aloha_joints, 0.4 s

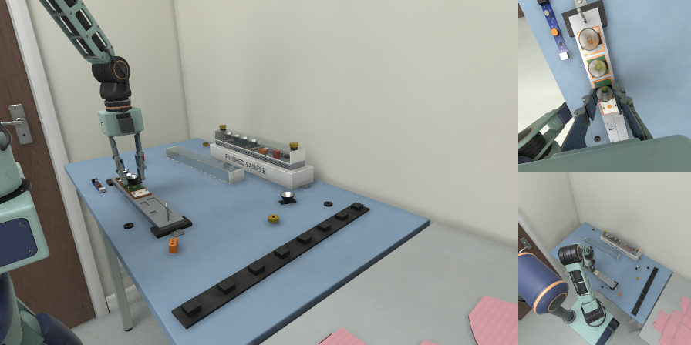R joints -61 33 -21 118 21 33 -62, 338 295 63, 0 0 -100, 100 -3 0, 34. Torso joints 409. Base. Camera 97 -579 355, 59 73 -34, 77 -64 -4
[-1.071, 0.572, -0.363, 2.055, 0.361, 0.570, -1.088, 0.24, 0.409, 0.000, 0.000, 0.000]

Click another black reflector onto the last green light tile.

[-1.057, 0.591, -0.347, 2.055, 0.368, 0.551, -1.103, 0.18, 0.409, 0.000, 0.000, 0.000]
